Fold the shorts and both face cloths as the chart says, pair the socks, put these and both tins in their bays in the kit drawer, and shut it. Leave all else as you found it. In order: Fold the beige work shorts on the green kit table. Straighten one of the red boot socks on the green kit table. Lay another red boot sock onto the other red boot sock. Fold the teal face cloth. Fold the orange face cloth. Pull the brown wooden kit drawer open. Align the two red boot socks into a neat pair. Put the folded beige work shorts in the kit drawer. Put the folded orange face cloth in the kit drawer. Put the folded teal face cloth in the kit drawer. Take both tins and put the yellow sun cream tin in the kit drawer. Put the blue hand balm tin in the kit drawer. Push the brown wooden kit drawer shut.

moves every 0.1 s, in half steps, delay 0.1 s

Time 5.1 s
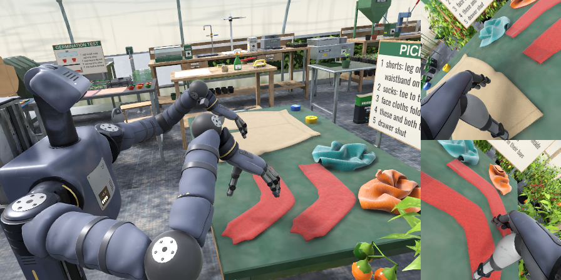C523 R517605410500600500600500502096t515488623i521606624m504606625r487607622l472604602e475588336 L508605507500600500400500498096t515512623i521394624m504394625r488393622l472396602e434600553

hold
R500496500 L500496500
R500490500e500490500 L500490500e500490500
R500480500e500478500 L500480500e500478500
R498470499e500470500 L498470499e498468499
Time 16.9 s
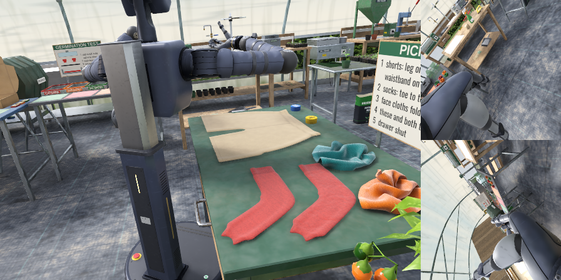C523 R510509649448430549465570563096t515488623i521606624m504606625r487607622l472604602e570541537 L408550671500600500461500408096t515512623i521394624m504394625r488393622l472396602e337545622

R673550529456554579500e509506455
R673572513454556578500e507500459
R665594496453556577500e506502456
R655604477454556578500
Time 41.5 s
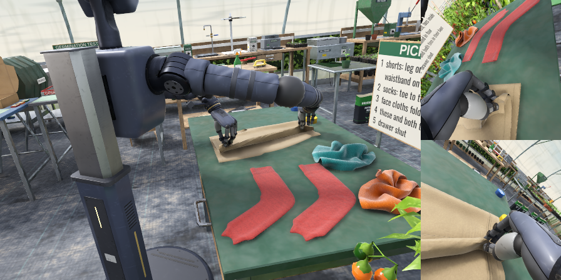C523 R593616549504597524515476596001t514537625i521554626m504554626r487549622l473549609e550550450 L503612507501600499429502570000t515462625i522446626m505448626r487453622l472451610e419562567

R499510497503502499500 L499528497496500496500
L498516499
hold
Ri497475488
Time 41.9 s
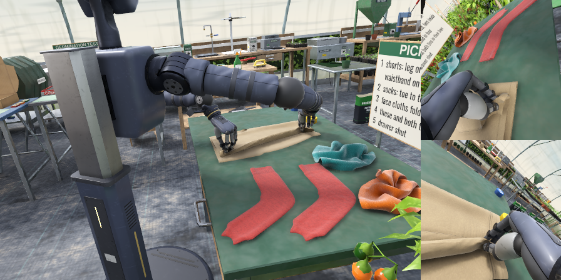C523 R592617549504597525516474595001t514538625i521554626m504554626r487549622l473549609e550551450 L503617506504600496429505570000t515462625i522446626m505448626r487453622l472451610e417569566

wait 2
Rm501486493
R500502500t506541478m501487493 Lt505460478i497523489m500513493
R499502497t504528487i497487494m501496496r499506500l497507502 L501500498t503473487i498513494m499504496r499492501l498493501
R498500495t501499498i499509499m501512499r500517501l497517503 L500500496t500502498i499491499m498488499r499480502l498481502
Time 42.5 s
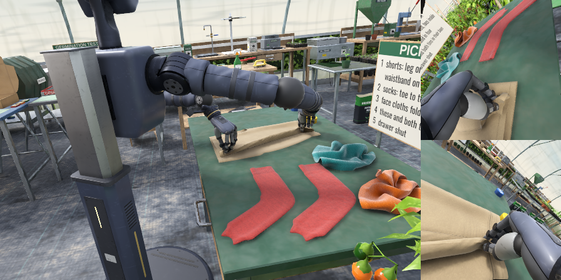C523 R592618549504597525516474595001t515537625i522553626m503554626r487549623l473549609e550551450 L503618506504600496429505570000t516462625i522446626m507447626r487453622l472451610e417569566

R498500495t500478500i499521500m501523499r499526501l500529500 L501500494t499523500i500477499m498476500r499470501l500474500
R499500493t501473500i500524499m501521499r500524499 L501498494t500528500i500480499m499479500r500480500l502476499
R499498493t500477500i500519499m501515500r501514498l502512499 L501498494i500482499m500484500r502491498
R499498493t500492499i500508499m500506500r501506498l501506499 L501498494t500509500i500492500r501494499l501493499
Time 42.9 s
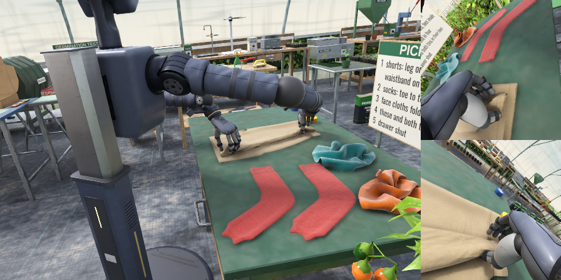C523 R592618547504597525516474595043t515518625i521575626m504576625r486576623l472578610e550550448 L503617505503600496429505570042t515482624i521426625m504425625r486425623l471422610e417569565

R498498495t500499500 L501498494t500501500i500497500m500497500e501508494
R498498495 L501498494e498514490
R499498493 L501498494e498516490
R499498493 L501500494e498514490
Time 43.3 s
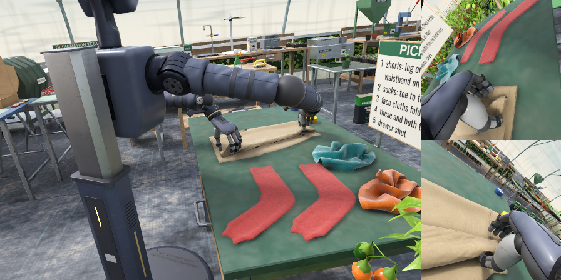C523 R592617546504597525516474595051t515514624i521580625m504580625r487580621l472581609e550549447 L504617503504600496429505570050t515486624i521421625m504421625r487420622l472418610e418571564

R497498492 L499500493e499508493
R499498493 L501498494
R499498493 L501498494
R499498493 L500498496
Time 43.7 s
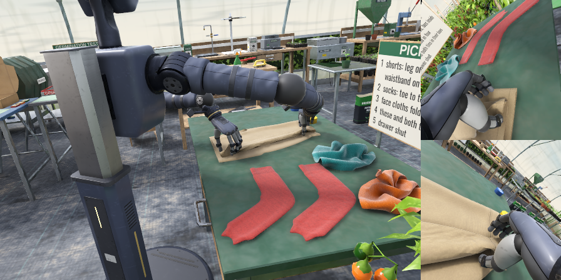C523 R592617544504597525516474595051t515514624i521580625m504580625r487580621l472581609e550548446 L504617502504600496429505570050t515486624i521421625m504421625r487420622l472418610e418572562

R499498493 L500498496
R498498495 L501498494
L500500496
R499500497
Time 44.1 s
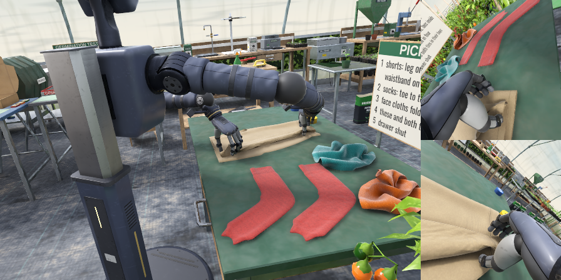C523 R592617543504597525516474595051t515514624i521580625m504580625r487580621l472581609e549547445 L504617501504600496429505570050t515486624i521421625m504421625r487420622l472418610e418572561

hold
R500500500
hold
R495494502497498501500 L498494499
R489488504493496501500 L497490501
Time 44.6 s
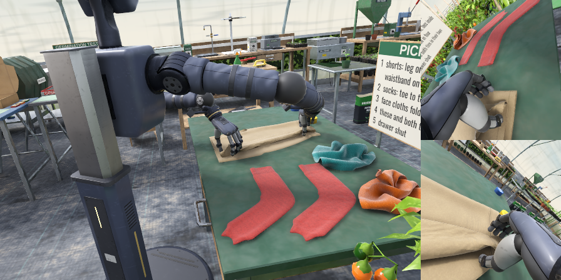C523 R592617543504597525516474595051t515514624i521580625m504580625r487580621l472581609e549547445 L504617501504600496429505570050t515486624i521421625m504421625r487420622l472418610e418572561

R482482504486492502500 L496484503
R477478506481490502500 L496480504
R470476505479488503500 L492476507
R466480505477488502500 L490472511
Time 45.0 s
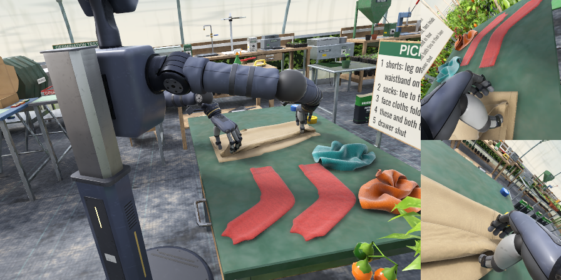C523 R588613543502599516511484598051t515514624i521580625m504580625r487580621l472581609e550545446 L503614501504600496429505570050t515486624i521421625m504421625r487420622l472418610e418571562

R462486505477488502500 L489470513500498500500
R458492504478486500500 L487468513
R451496500480486499500 L484464519502496501500
R441498497482486500500 L481464524501492503500
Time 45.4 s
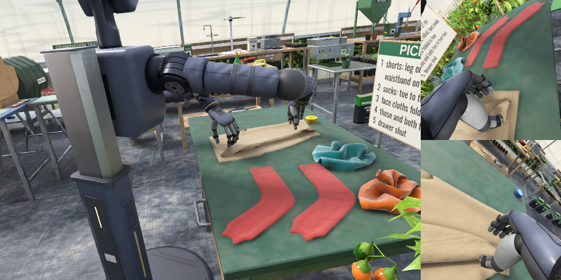C523 R580610543501600499501501600051t515514624i521580625m504580625r487580621l472581609e551545449 L501607504504600496428505569050t515486624i521421625m504421625r487420622l472418610e417569566

R431498495483486498500 L478462531501490503500e483456538
R427500495483486498500 L474460538504492502500e483442543
R427500495483486498500 L472456542504492502500e476436544
R428500493483484498500 L471456544501492503500e471442539
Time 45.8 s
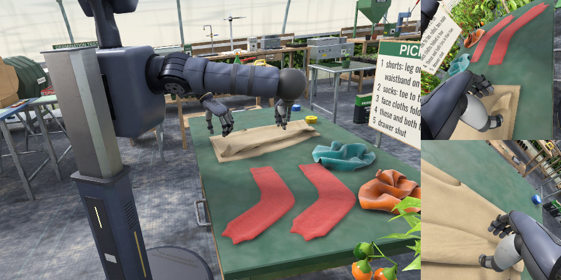C523 R566610542503599486491515599051t515514624i521580625m504580625r487580621l472581609e551545449 L496599511503600498424503565050t515486624i521421625m504421625r487420622l472418610e413560573

R435500492483484498500 L470458546501492503500e466448537
R445500493483486498500 L470458546501492503500e464440536
R461500494483486498500 L471458544501490503500e462446532
R473502496485488499500 L472458542501490503500
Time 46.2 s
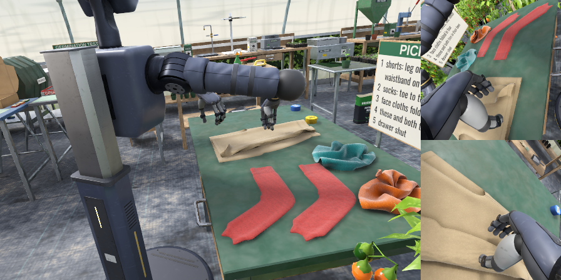C523 R552610539507596474480527594051t515514624i521580625m504580625r487580621l472581609e551546452 L490589520501600499420501560050t515486624i521421625m504421625r487420622l472418610e406547582

R487506496491492500500 L471460539501486503500
R493514496 L471462539502482501500
R497522496 L473464536500482500500
R499524497 L475468532500484500500
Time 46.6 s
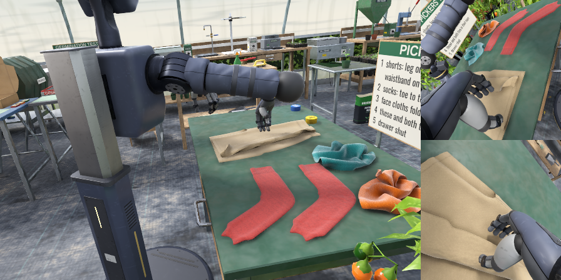C523 R548612538510594467475534590051t515514624i521580625m504580625r487580621l472581609e551548454 L483580530500600500414500550050t515486624i521421625m504421625r487420622l472418610e397540587

R500522500 L480476526500488500500
R500516500 L487482518500492500500
R500508500 L494490508
hold
